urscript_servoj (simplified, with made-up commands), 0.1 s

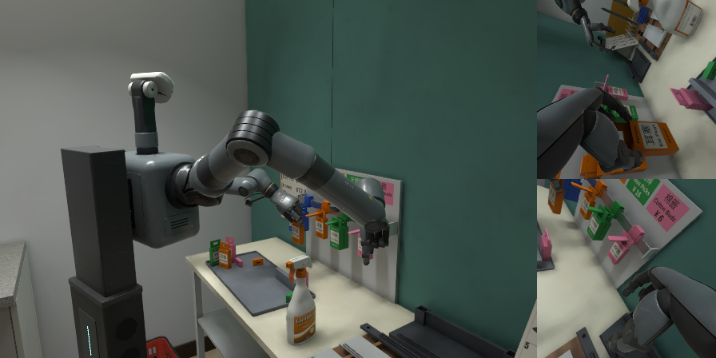R joints 53 132 -95 106 -20 29 112, 398 -543 261, 0 0 -100, 98 17 0, 43, tips 17 6 124, 27 86 125, 6 44 75, -13 40 67. L joints 64 32 -68 104 53 -41 -23, 559 -162 247, 55 -20 -81, 20 97 -10, 31, tips 17 -13 124, 26 -75 125, 6 -45 63, -14 -42 56. Torso joints 683. Base. Camera -526 -975 667, 74 65 -18, 66 -75 -2
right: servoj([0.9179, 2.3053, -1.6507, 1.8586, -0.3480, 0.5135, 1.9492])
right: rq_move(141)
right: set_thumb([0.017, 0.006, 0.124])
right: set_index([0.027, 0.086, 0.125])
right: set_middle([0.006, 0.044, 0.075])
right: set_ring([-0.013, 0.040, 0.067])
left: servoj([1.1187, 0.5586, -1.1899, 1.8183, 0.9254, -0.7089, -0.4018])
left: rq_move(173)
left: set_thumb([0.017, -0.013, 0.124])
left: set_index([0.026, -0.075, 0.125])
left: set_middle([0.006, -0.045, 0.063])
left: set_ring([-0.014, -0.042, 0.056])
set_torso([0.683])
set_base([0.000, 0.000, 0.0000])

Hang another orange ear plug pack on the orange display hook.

right: servoj([0.9180, 2.3074, -1.6505, 1.8610, -0.3482, 0.5134, 1.9494])
right: set_ring([-0.013, 0.040, 0.066])
left: servoj([1.1618, 0.5354, -1.1915, 1.7408, 1.0313, -0.6735, -0.4925])
left: rq_move(213)
left: set_thumb([0.018, -0.024, 0.123])
left: set_index([0.025, -0.065, 0.124])
left: set_ring([-0.013, -0.042, 0.056])
set_base([0.000, 0.000, 0.0001])
